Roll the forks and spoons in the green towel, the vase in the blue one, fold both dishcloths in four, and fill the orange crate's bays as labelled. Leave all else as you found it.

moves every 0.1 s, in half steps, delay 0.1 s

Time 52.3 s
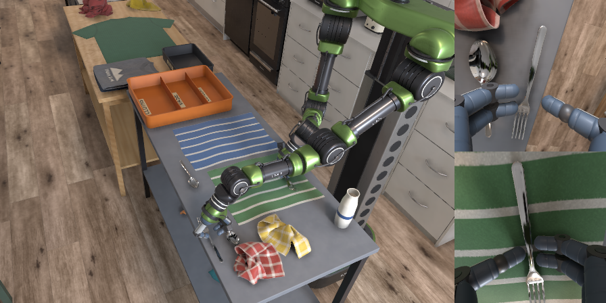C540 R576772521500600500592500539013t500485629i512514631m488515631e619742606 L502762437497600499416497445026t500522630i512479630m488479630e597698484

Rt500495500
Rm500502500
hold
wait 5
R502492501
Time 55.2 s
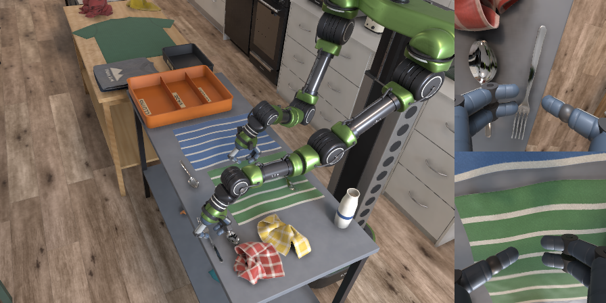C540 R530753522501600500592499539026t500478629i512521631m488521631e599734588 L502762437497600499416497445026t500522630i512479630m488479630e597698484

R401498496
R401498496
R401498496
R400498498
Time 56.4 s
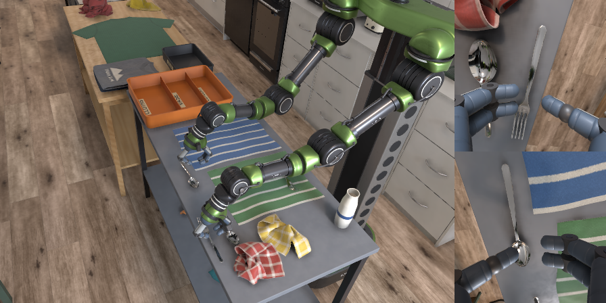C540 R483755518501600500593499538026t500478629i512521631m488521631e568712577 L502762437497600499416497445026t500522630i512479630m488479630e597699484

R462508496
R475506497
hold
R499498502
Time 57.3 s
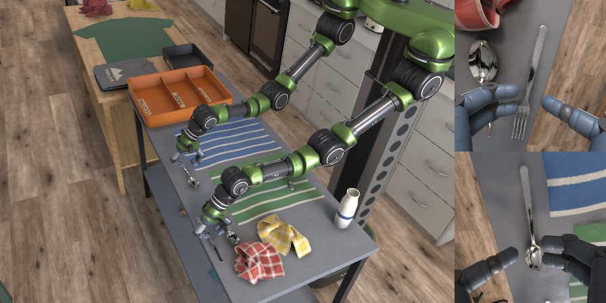C540 R476757517500600500593500538026t500478629i512521631m488521631e563706575 L502762437497600499416497445026t500522630i512479630m488479630e597699484

R502532501e495528497 L504532502e496526498
R502528501e496526498 L502528501e495522497
Le496508498
hold
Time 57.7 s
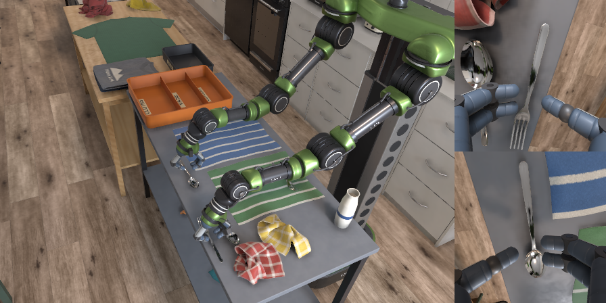C540 R476762517500600500593500538026t500478629i512521631m488521631e563711575 L502767437497600499416497445026t500522630i512479630m488479630e597704484

R503498503
hold
hold
hold
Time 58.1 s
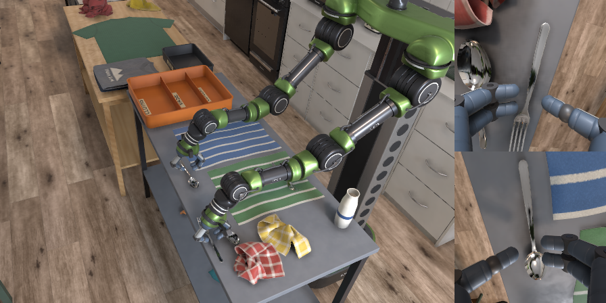C540 R476762517500600500593500538026t500478629i512521631m488521631e563712575 L502767437497600499416497445026t500522630i512479630m488479630e597704484

R501506503 L503502503
R503512503 L502504505
R505518504500498500500 L502506505
R505520504 L502506505
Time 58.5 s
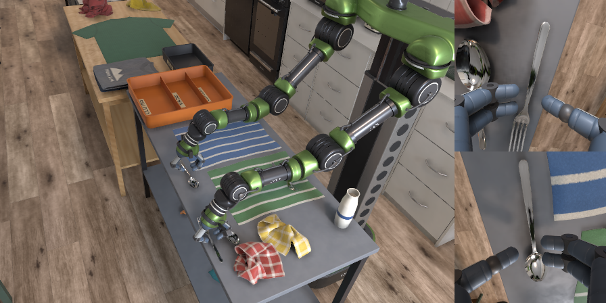C540 R476763517500600500593500538026t500478629i512521631m488521631e563712575 L502768437497600499416497445026t500522630i512479630m488479630e597704484

R503520503 L502506505499500502500
R503518503 L502506505
R503516503 L503508503
R503516503500498500500 L503508503
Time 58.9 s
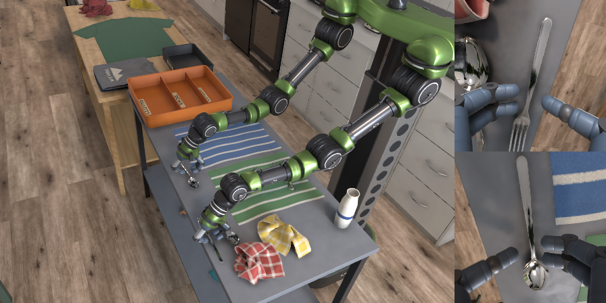C540 R476767518500600500592500539026t500478629i512521631m488521631e564712575 L502769438496600499416496445026t500522630i512479630m488479630e597704485

R504514502 L503508503
R502514501 L503508503
R504512502 L503506503
R502510501 L504506502
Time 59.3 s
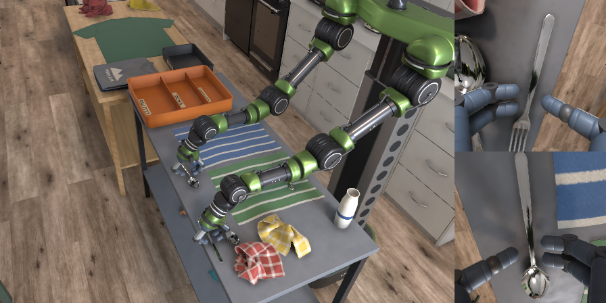C540 R477770518500600500592500539026t500478629i512521631m488521631e564713575 L502771438496600499416496445026t500522630i512479630m488479630e597704485

R502508501 L504506502
R501508503 L504506502
hold
R503502503 Lt500501500
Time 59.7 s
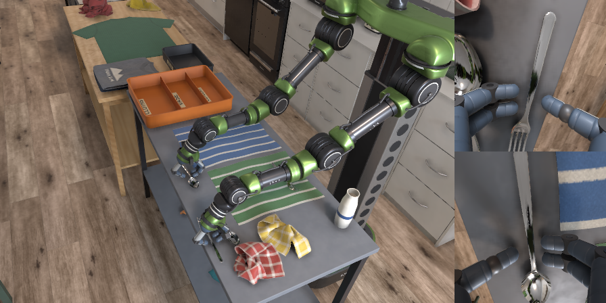C540 R477772518500600500592500539026t500478629i512521631m488521631e564712575 L501773438496600499416496445026t500522629i512479630m488479630e596703484

hold
hold
Rt500505500i500494499m500495499 Lt500496500i500505500m500505500
hold
Rm500495500 Lt500496500
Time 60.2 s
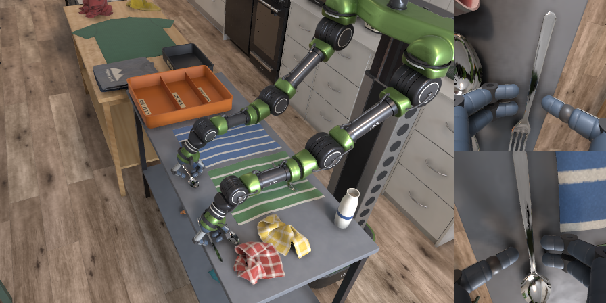C540 R477772518500600500592500539024t500479629i512520631m488520631e564713575 L501773438496600499416496445025t500521629i512480630m488480630e596703484

Rt500504500i500495500m500495500 Lt500496501i500504501m500505501
Rt500504500i500495500m500495500 Lt500496501i500504501
Rt500504501m500495500 L505502503t500496500i500504500m500505500
Rt500504501i500495500m500495500 Lt500495500i500505500m500505500
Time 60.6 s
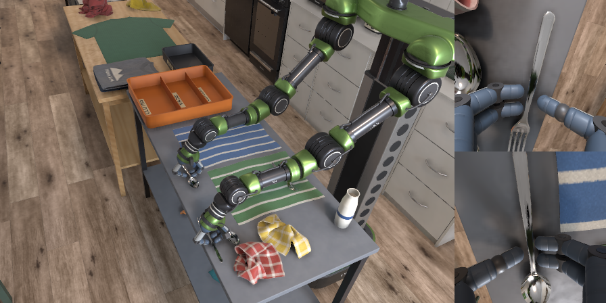C540 R477772518500600500592500539012t500485629i512513630m488514631e564713575 L501773438496600498416496445014t500516629i512485631m488486631e596703484

Rt500504501i500495500m500495500 Lt500495500i500505500m500505500
Rt500505500i500495500m500495500 Li500505500m500505500
Rt500502500i500499500m500495500 Lt500502501i500505500m500499500
Ri500500499m500500499 Lt500499499i500501499m500501499
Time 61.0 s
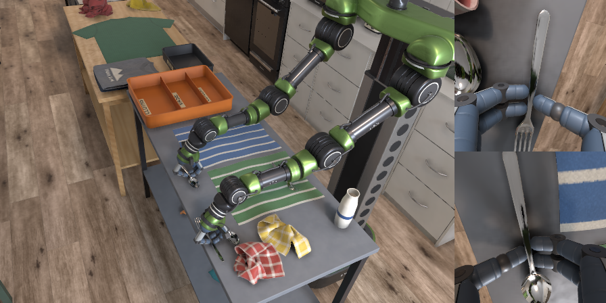C540 R477772518500600500592500539002t500489629i512508631m488508631e564713575 L501773438496600498416496445005t500512629i512490631m488490631e596703484

Rt500501499i500499499m500499499 Lt500497498i500501498m500502498
Rt500503499i500497499m500498499
Rt500503499 Li500501499
hold
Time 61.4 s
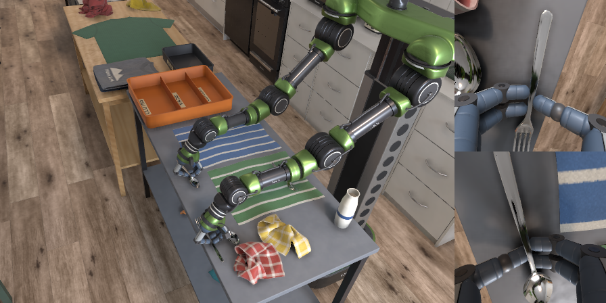C540 R477773518500600500592500539000t500491628i512507630m488506630e564713575 L501773438496600498416496445004t500511628i512490630m488490630e596703484

Ri500498499
Rt500501500
hold
Rm500499500
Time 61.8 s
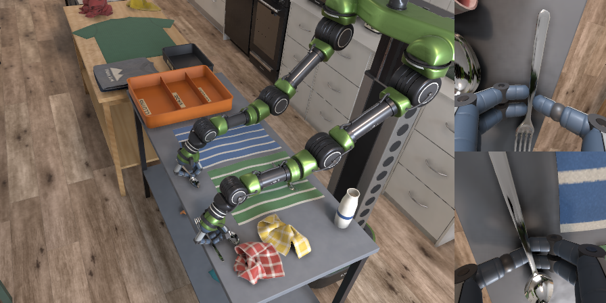C540 R477773518500600500592500539000t500493628i512505629m488505630e564713575 L501773438496600498416496445004t500511628i512490630m488490630e596703484

Ri500498500
R502494501t500501499 L505498503
R502490501t500502499m500499499 L505492503
R502484501 L505486503
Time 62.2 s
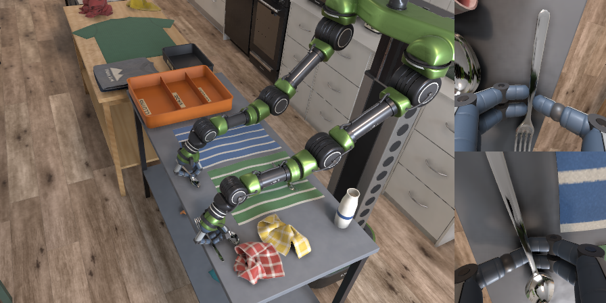C540 R477773518500600500592500539000t500493628i512504630m488504630e564713575 L501773438496600498416496445004t500511628i512490630m488490630e596703484

R504480502m500498499 L505480503
R504480502 L505478503
R503480503 L505480504
R503480503 L503480503
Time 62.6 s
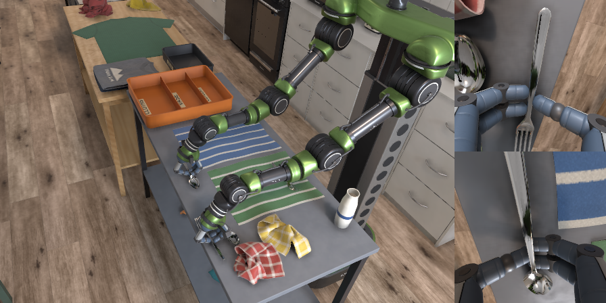C540 R477770518500600500592500539000t500494628i512504630m488504630e564713575 L502771438496600499416496445004t500511628i512490630m488490630e597704485

R503480503 L503478503
R505480504 L505476504
R506478507 L507474508
R507474510 L508472512
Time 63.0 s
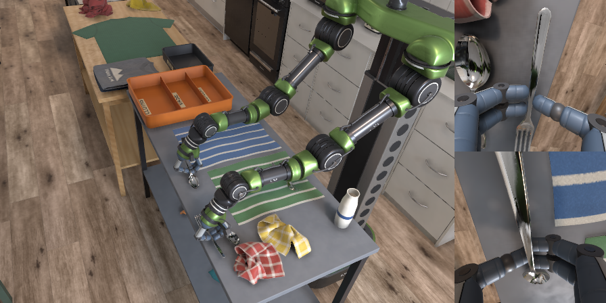C540 R477767518500600500592500539000t500494628i512504630m488504630e564713576 L502767438496600499416496445004t500511628i512490630m488490630e598705485

R509472513t500501500m500499500 L509470513
R511472514 L511470514
R509472513 L511470514
R508476510i500499500 L509474513
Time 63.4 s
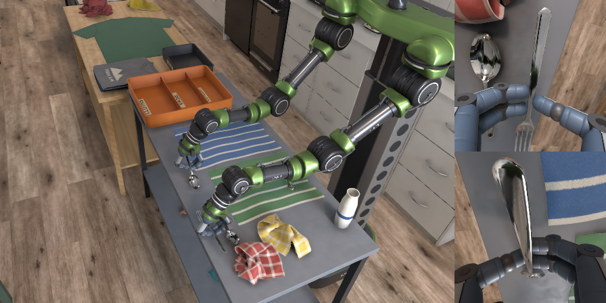C540 R478762520500600500592500539000t500494628i512504630m488504630e565715577 L503763440496600498416496445004t500511628i512490630m488490630e599708486

hold
hold
R501498503
hold
